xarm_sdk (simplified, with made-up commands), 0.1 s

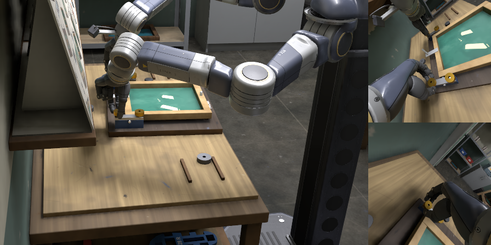R 571 -165 79, 0 0 -100, 21 -98 0, 20, tips 14 27 125, 26 62 126, 7 63 125, -10 43 55, -22 42 51. L 589 97 81, 1 0 -100, -21 98 -1, 21, tips 14 -27 124, 24 -64 125, 6 -63 125, -11 -43 56, -22 -42 51. Base. Camera 734 1411 727, -22 -86 -46, -98 22 5
right.set_servo_cartesian([570.9, -165.4, 78.7, 179.9, 0.1, 11.9])
right.set_gripper_position(179)
right.move_thumb(13.6, 27.4, 124.6)
right.move_index(25.8, 61.9, 125.6)
right.move_middle(6.8, 63.4, 125.2)
right.move_ring(-10.1, 43.2, 55.5)
right.move_little(-21.9, 41.9, 50.9)
left.set_servo_cartesian([588.6, 96.8, 80.8, -179.7, 0.3, -168.1])
left.set_gripper_position(188)
left.move_thumb(14.1, -27.3, 124.3)
left.move_index(23.7, -64.1, 125.4)
left.move_middle(5.8, -62.8, 125.2)
left.move_ring(-10.6, -42.7, 55.6)
left.move_little(-22.2, -42.0, 51.1)
base.move(0.0, 0.0, 0.0)

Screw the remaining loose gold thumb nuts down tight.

right.set_servo_cartesian([570.9, -165.4, 77.9, 179.9, 0.2, 26.4])
right.set_gripper_position(260)
right.move_thumb(14.6, 22.4, 124.6)
right.move_index(25.8, 68.9, 125.6)
right.move_middle(6.8, 69.4, 125.2)
right.move_ring(-10.1, 42.2, 57.5)
right.move_little(-21.9, 40.9, 51.9)
left.set_servo_cartesian([589.0, 97.8, 79.9, -180.0, -0.1, -153.6])
left.set_gripper_position(242)
left.move_thumb(14.2, -25.1, 124.4)
left.move_index(23.7, -68.1, 125.4)
left.move_middle(5.8, -66.8, 125.2)
left.move_ring(-10.8, -43.0, 55.2)
left.move_little(-21.8, -42.0, 51.2)
